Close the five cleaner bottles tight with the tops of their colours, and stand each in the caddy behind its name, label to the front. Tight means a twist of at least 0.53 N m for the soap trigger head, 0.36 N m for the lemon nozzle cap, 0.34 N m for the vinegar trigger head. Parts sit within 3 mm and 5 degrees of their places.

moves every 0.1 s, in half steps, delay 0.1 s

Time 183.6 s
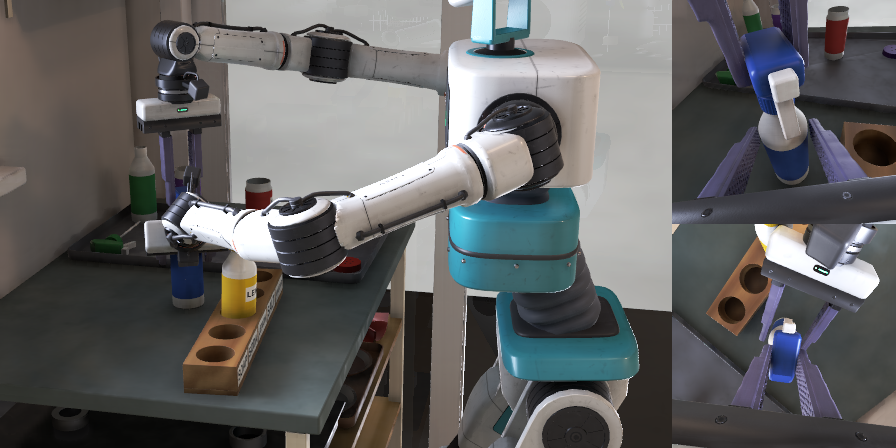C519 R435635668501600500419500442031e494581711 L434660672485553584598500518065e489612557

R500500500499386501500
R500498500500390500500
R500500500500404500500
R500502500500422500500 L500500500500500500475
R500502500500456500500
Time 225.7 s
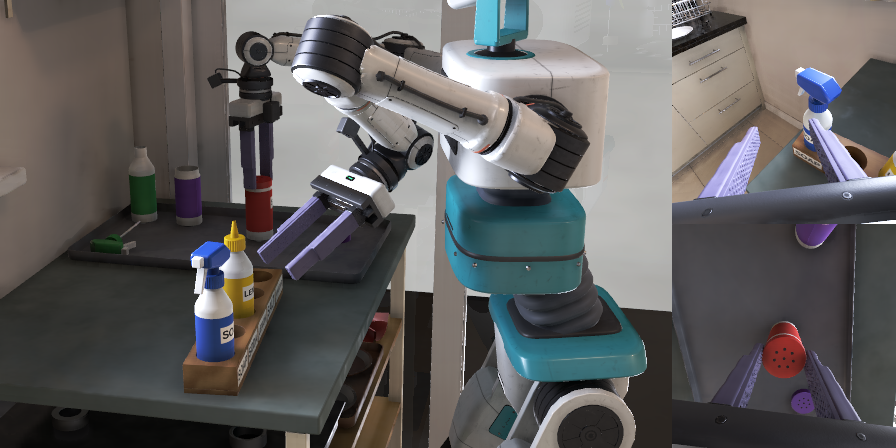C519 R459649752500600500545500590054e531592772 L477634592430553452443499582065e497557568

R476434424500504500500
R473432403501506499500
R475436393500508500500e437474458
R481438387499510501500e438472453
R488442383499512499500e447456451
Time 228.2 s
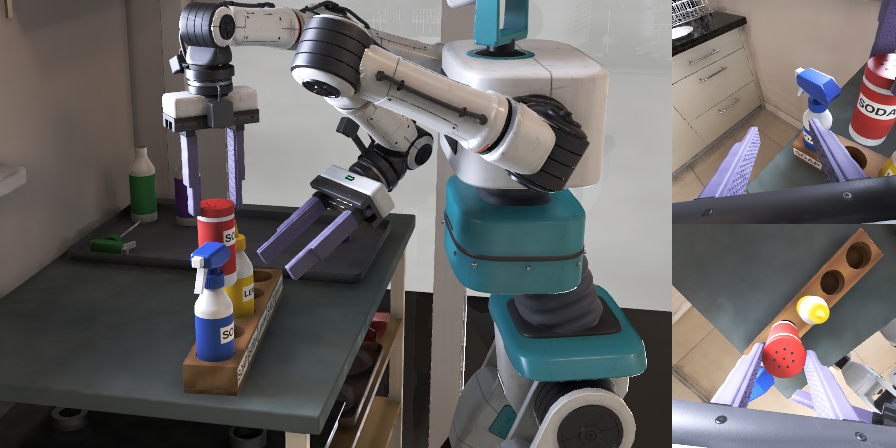C519 R454628615501600500588499547054e493569678 L477634592430553452443499582065e497557568

R500570492499502501500
R500536497
R500512500
hold
hold
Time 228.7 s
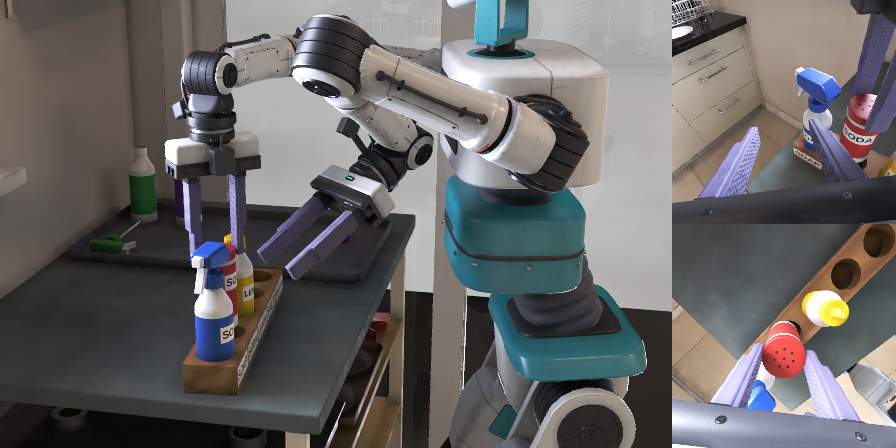C519 R454638614500600499589500546054e491574680 L477634592430553452443499582065e497557568

R507504505500504500500
R514510506500506500500
R510514505
R503518500
R499518499
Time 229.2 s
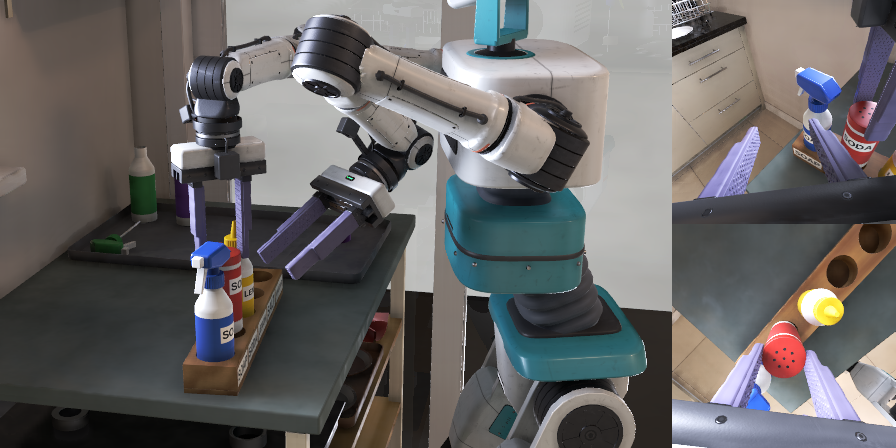C519 R456641614500600499590500544054e490575682 L477634592430553452443499582065e497557568

R500516500
R500510500
hold
hold
R497506500
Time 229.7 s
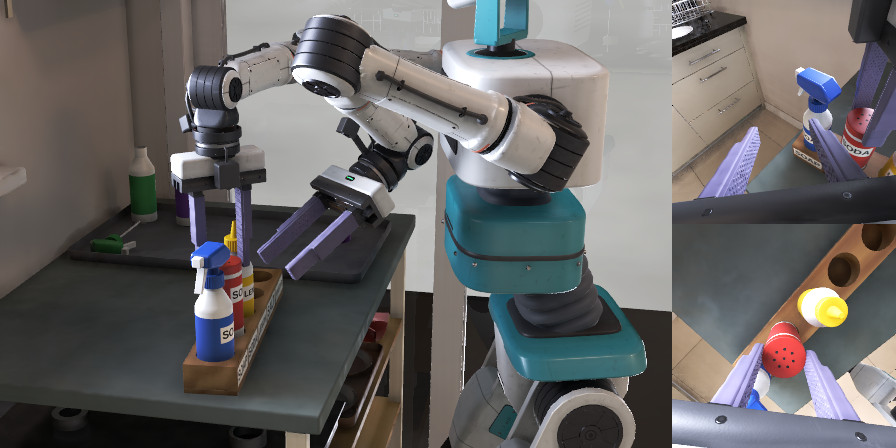C519 R456644614501600500590499544054e490576682 L477634592430553452443499582065e497557568

R497514500
R497526500
R499534499
R499530499
R499520499501500501515
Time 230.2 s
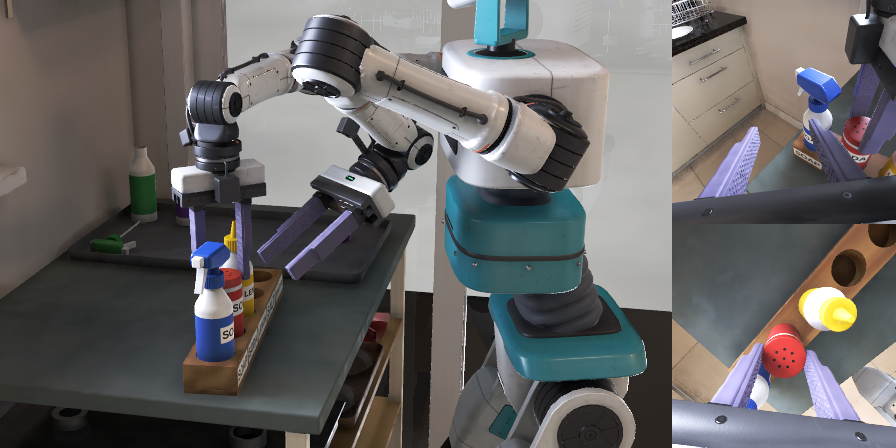C519 R456650614501600500590499544054e489579682 L477634592430553452443499582065e497557568

hold
R499506501
hold
hold
hold
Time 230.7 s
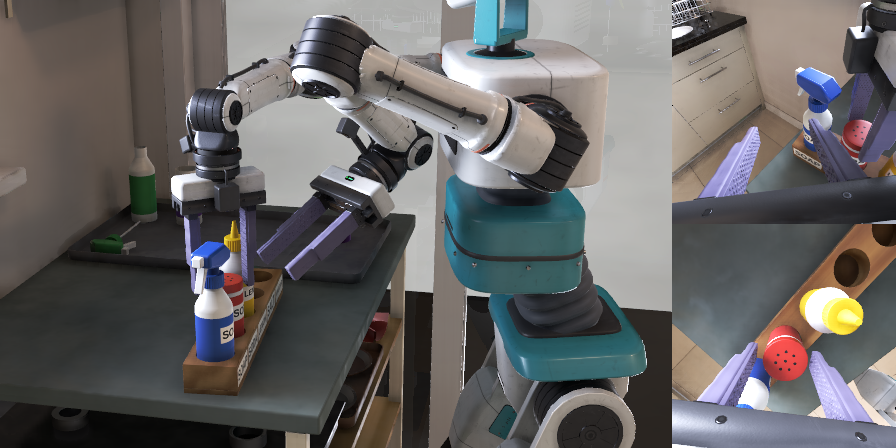C519 R456652614501600500590499544069e489581682 L477634592430553452443499582065e497557568

hold
hold
R500480500
R500458500
R500426500
R500398503
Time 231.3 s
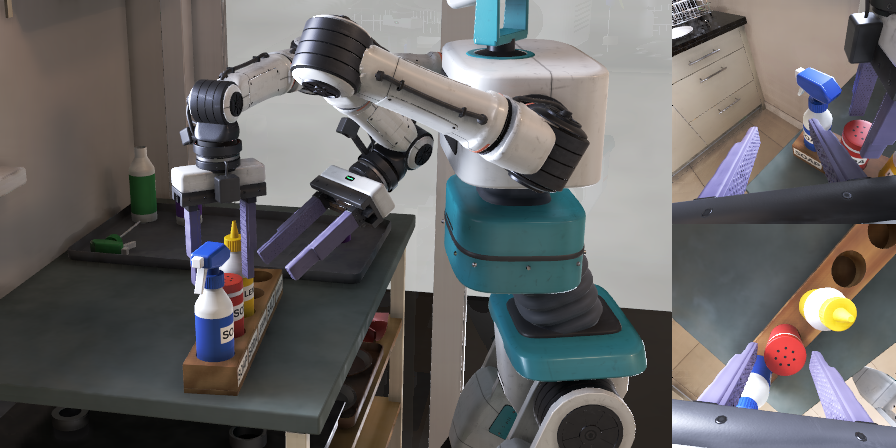C519 R456645615500600500590500544069e490576681 L477634592430553452443499582065e497557568

R498390515501500501500
R497402535504498504500e511440515
R490444575510496507500
R481490612514494512505
R479516628516494512500
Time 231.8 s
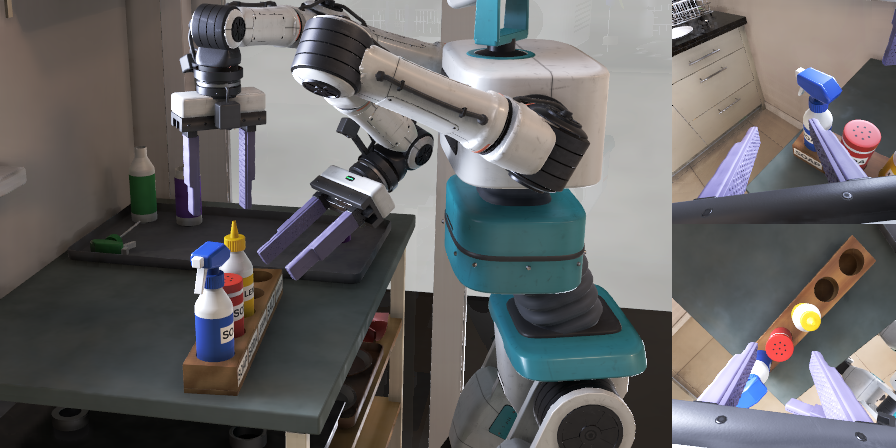C519 R454623627495600505589502546069e491564693 L477634592430553452443499582065e497557568

R480524629518494514500e499492596
R480526627518494514500e505494591
R482526628519494512500e510498588
R480524627518494511500e515504587
R482524625518494511500e519504583
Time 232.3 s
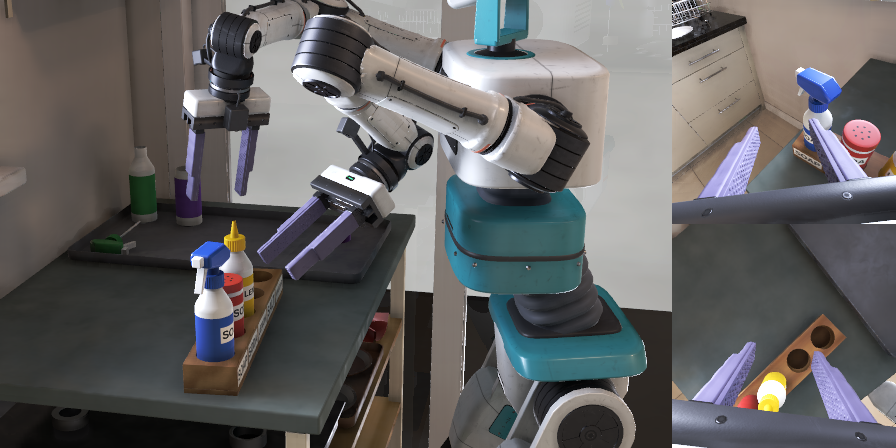C519 R449629663481596520585506552074e493564720 L477634592430553452443499582065e497557568

R483524627519494512500e525504580
R480524627519494512500e529506576
R480524627518496511500e532510574
R482522625519496512500e535512571
R482522625519494512500e538516568
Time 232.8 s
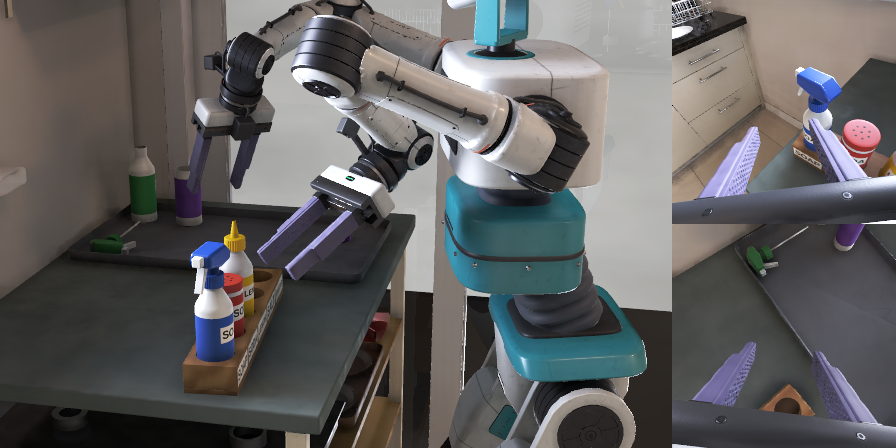C519 R444636698469589534581506558074e502566742 L477634592430553452443499582065e497557568

R482522625518494511500e541518565
R482522625518496511500e544522563
R482522625519496512500e546526559
R482524625521496511500e546526553
R482524625521496511500e546524547
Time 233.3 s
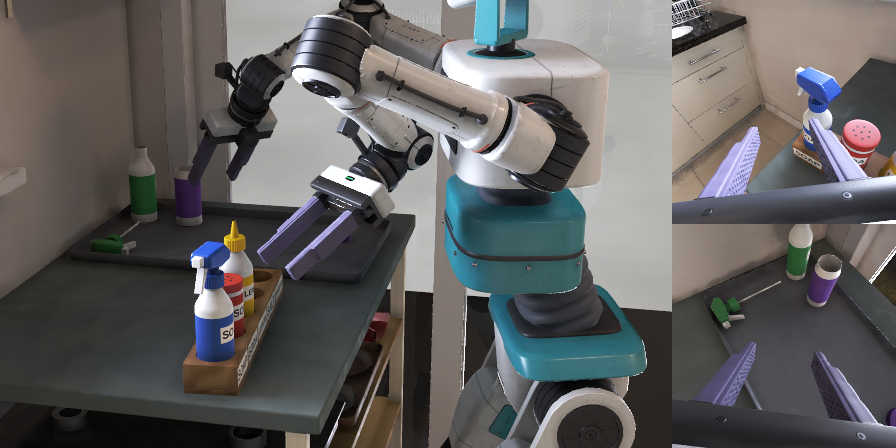C519 R439642733458577547578504563074e515572759 L477634592430553452443499582065e497557568

R479526622518496511500e546534544
R474532616517496509500e541544539
R466542607512498508500
R459548592510498507500
R466542564e501532504
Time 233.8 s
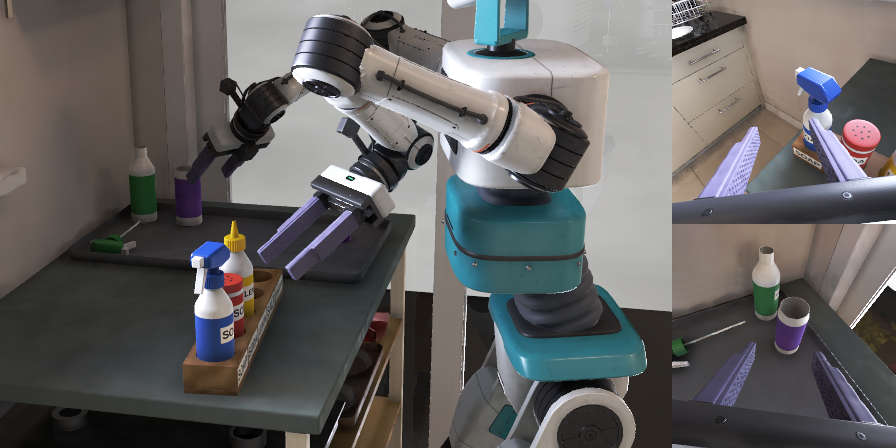C519 R432652765450566556575501566074e523582768 L477634592430553452443499582065e497557568

R476528536e499524501
R487514515500500500500
hold
hold
hold
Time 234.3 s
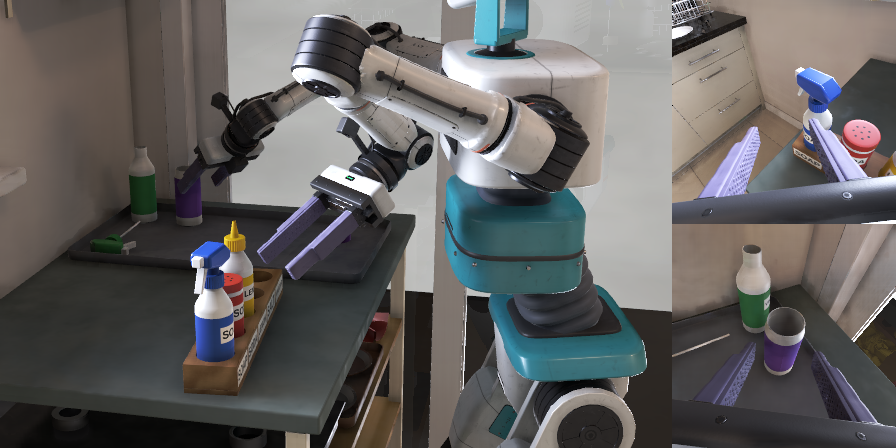C519 R427657772449565557575500566074e523585767 L477634592430553452443499582065e497557568

R496504504
R490510509
R482520516
R478528523
R475532526
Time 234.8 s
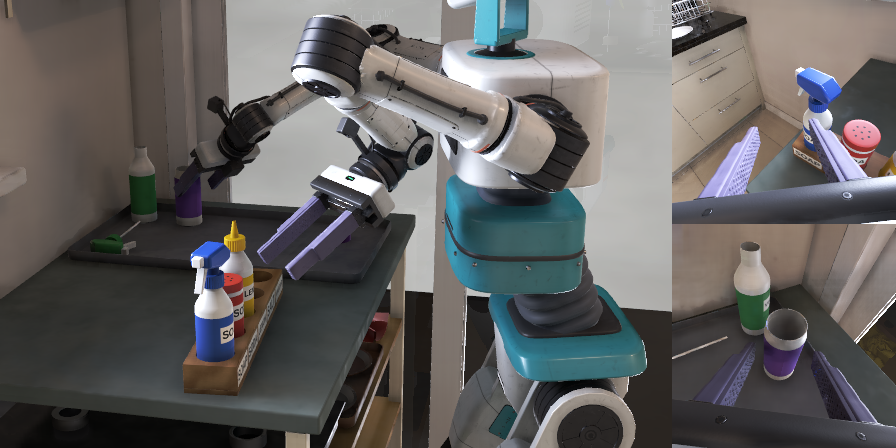C519 R424661776449565557575500566074e520587766 L477634592430553452443499582065e497557568

R475530526501498501500
R479522519
R490514512
hold
R499502501
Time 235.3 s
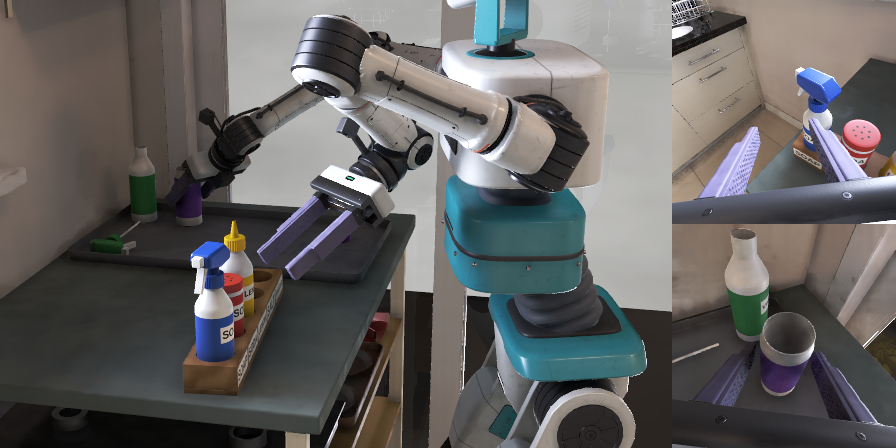C519 R419667780448564557574500567074e518590764 L477634592430553452443499582065e497557568

hold
R499500499500500500467
hold
hold
hold
hold
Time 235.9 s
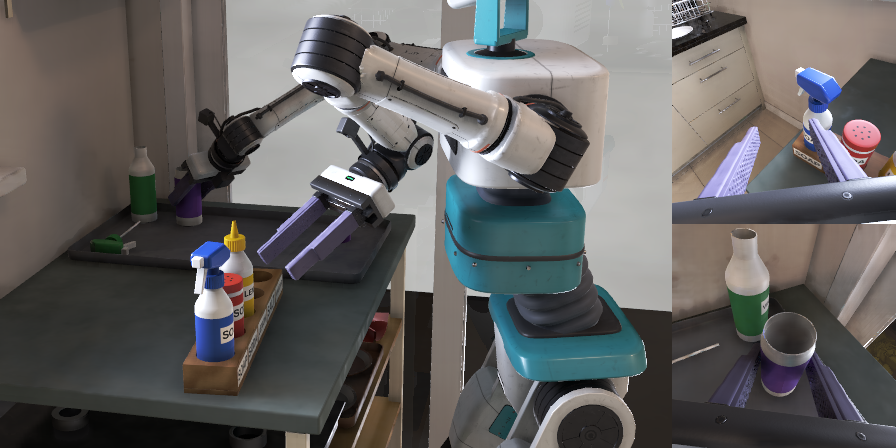C519 R419667780448564557574500567052e517590764 L477634592430553452443499582065e497557568

hold
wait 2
R504482499
R512468492
R544474468500494500500
R576486444500488500500e557490535
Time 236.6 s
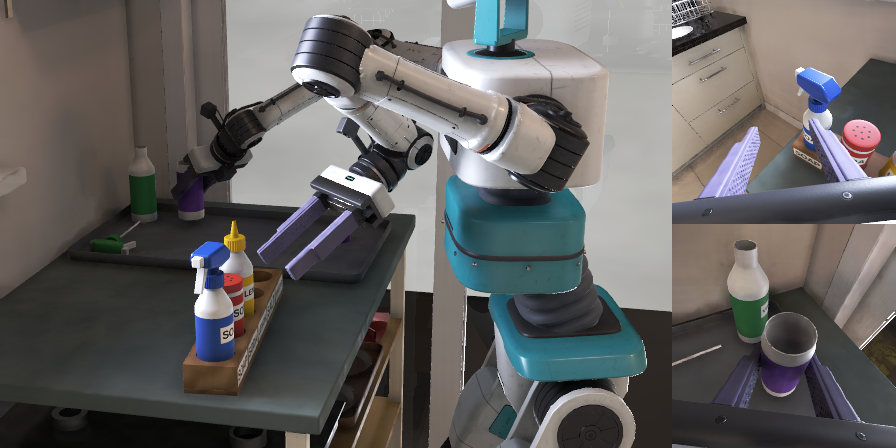C519 R424662777447564556573500568052e522588767 L477634592430553452443499582065e497557568

R595494432500484500500e566494537
R595502429500484500500e561504531
R572518445500490500500e533510516
R545532467501494499500e512514508
R521530484e503514503
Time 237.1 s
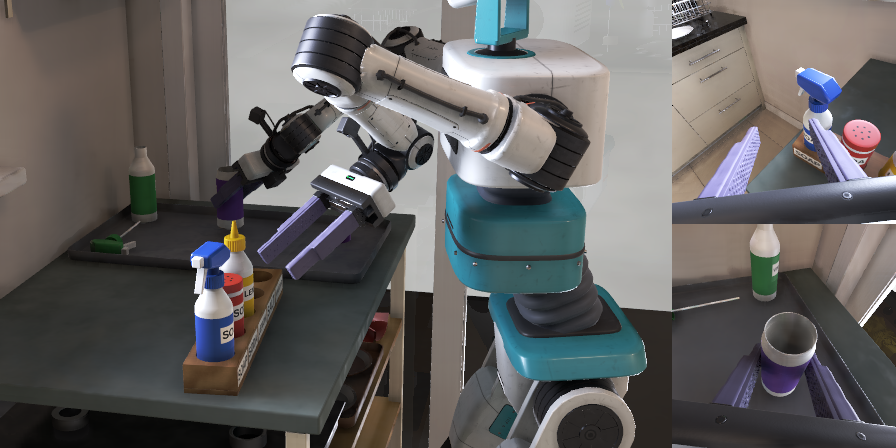C519 R443663762441564550565501576052e534588773 L477634592430553452443499582065e497557568

R506518495e500510500
R500508500e500504500
Re501500501
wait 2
R500504500500500500522
hold
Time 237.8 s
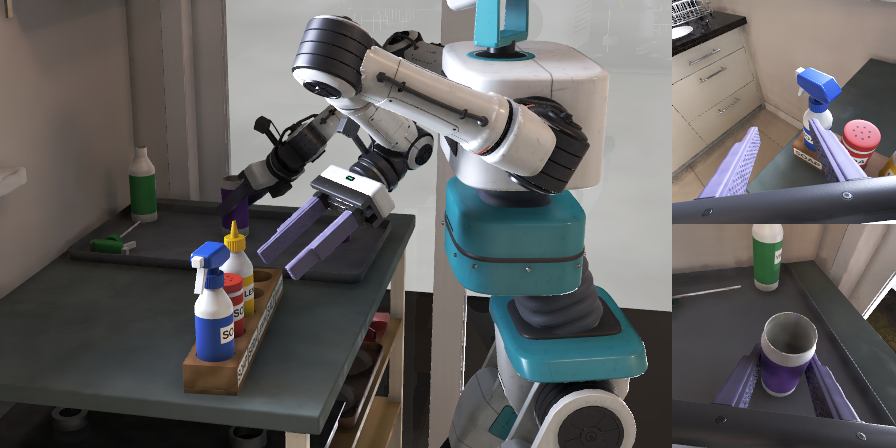C519 R445667761441564549564500577052e534591774 L477634592430553452443499582065e497558568

hold
hold
hold
R500498500
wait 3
R509486492
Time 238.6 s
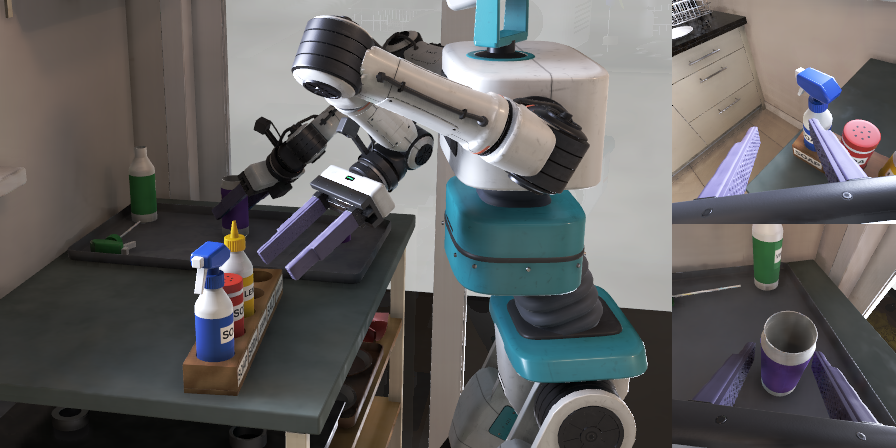C519 R445667761441564549564500577074e534591774 L477634592430553452443499582065e497558568

R522470483
R541446468
R557432459494506500497
R575456466470528497500
R589494481445552496500
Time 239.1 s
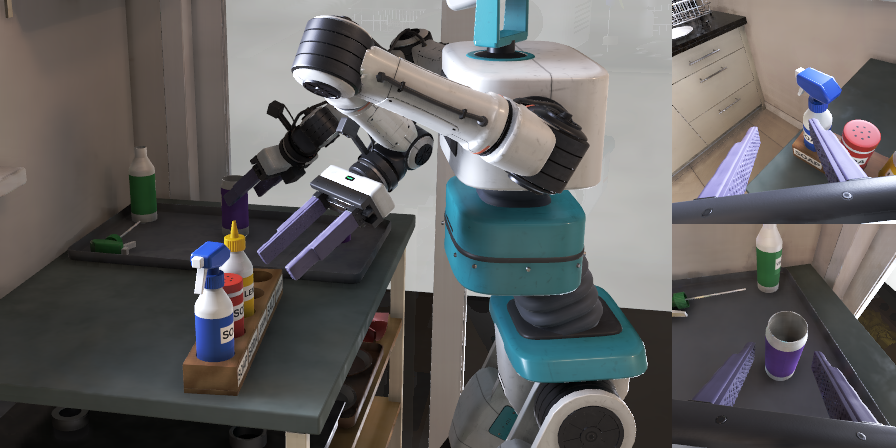C519 R454656754441565549565502576074e539589776 L477634592430553452443499582065e497558568

R592520491437568493500
R594532496437578490500
R594536496444586486500
R594536496451590482500
R592532497460590477500
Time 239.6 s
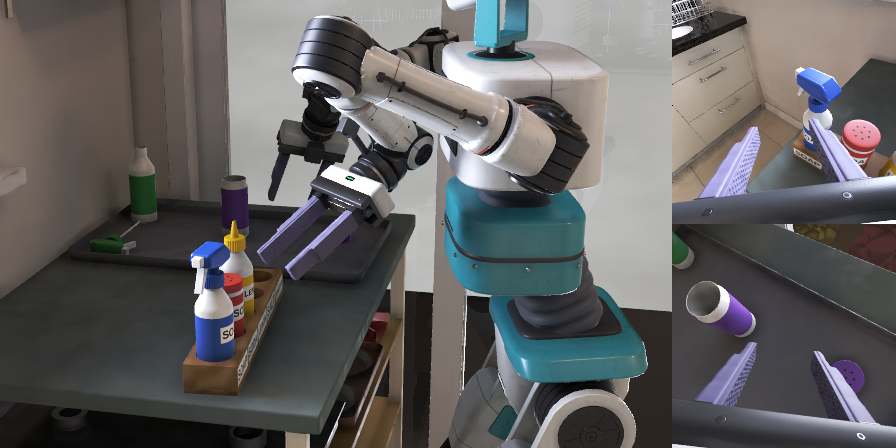C519 R481661751478592531598522503071e553591779 L477634592430553452443499582065e497558568

R584526497470586476500
R561518496481564479500
R538512497489540485500
R518506499496520493500
hold
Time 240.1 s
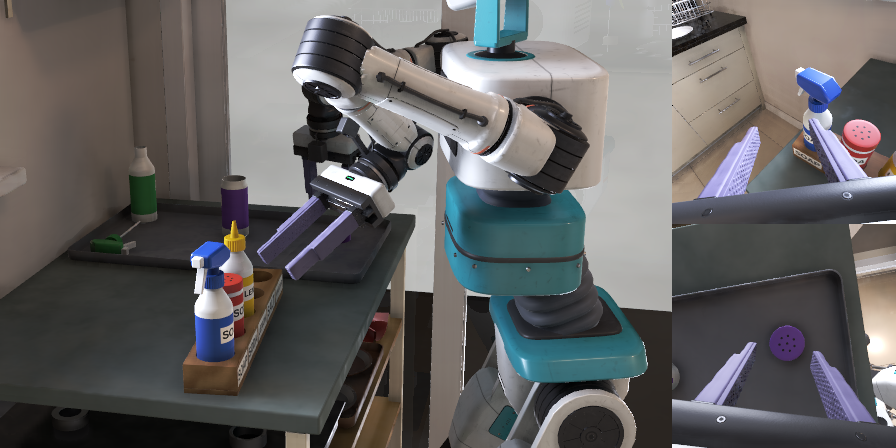C519 R498667750509599514583500444071e556591779 L477634592430553452443499582065e497558568

hold
R500500500
R500502500
R501510501
R503522503
R504540507
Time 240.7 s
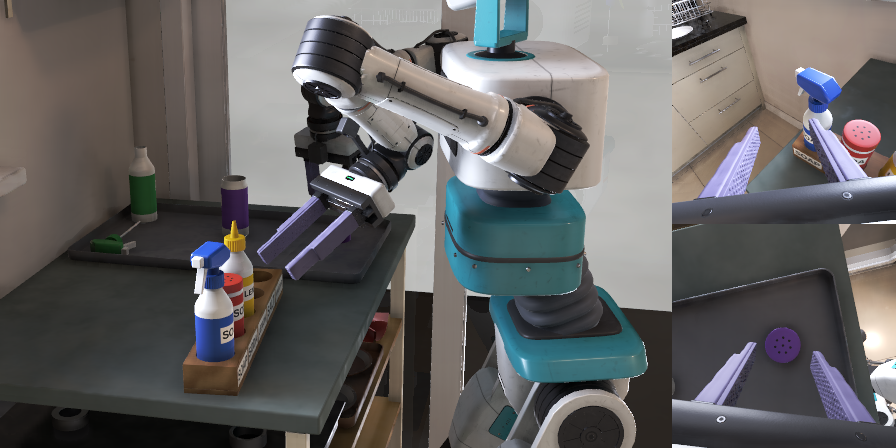C519 R499668750510598515582500443071e556591779 L477634592430553452443499582065e497558568

R504552510
R504544507
R503528503499498501500
R501512501
hold
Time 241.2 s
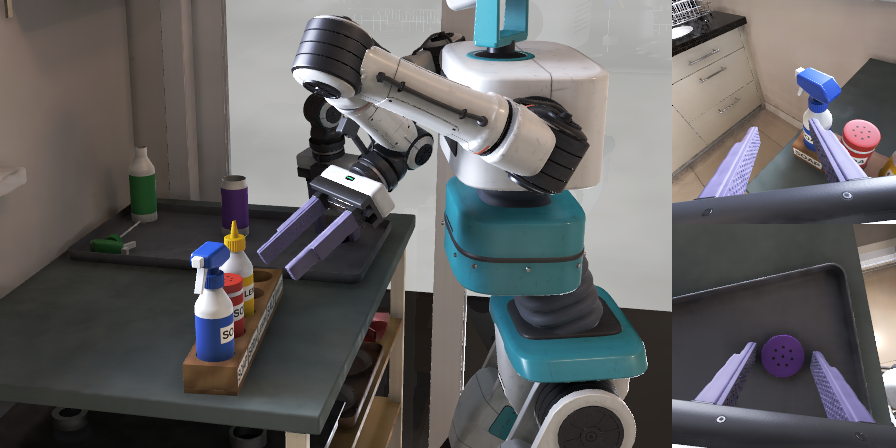C519 R500679752510599514583500444071e556592779 L477634592430553452443499582065e497558568

R500500500
R500500500500500500470
hold
R500500500
hold
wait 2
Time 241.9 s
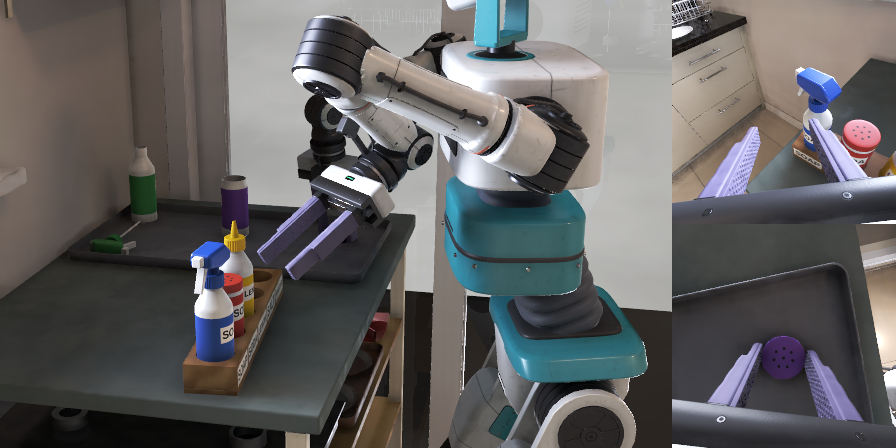C519 R500679752509599514583500444054e556592779 L477634592430553452443499582065e497558568

hold
hold
R500482500
R494460500500496500500
R473436503497476500500
R447420508494452500500
